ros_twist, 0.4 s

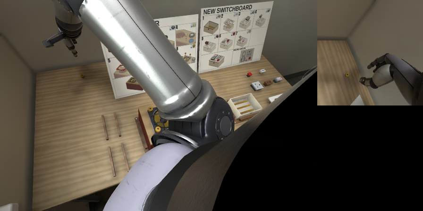R 614 -244 179, -1 0 -100, 97 -26 -1, 18, tips 13 18 104, 13 61 105, 6 36 62, -8 34 55. Base. Camera 87 8 630, 22 -47 -85, -82 -56 9

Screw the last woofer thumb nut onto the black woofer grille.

twist: {linear: {x: 0.019, y: -0.003, z: -0.193}, angular: {x: -0.01, y: -0.01, z: -0.37}}
gripper: {position: 0.019}
thumb: {thumb_x: 0.000, thumb_y: 0.000, thumb_z: 0.000}
index: {index_x: 0.000, index_y: 0.000, index_z: 0.000}
middle: {middle_x: 0.000, middle_y: 0.000, middle_z: 0.000}
ring: {ring_x: 0.000, ring_y: 0.000, ring_z: 0.000}
cmd_vel: {linear: {x: 0.000, y: 0.000}, angular: {z: 0.000}}
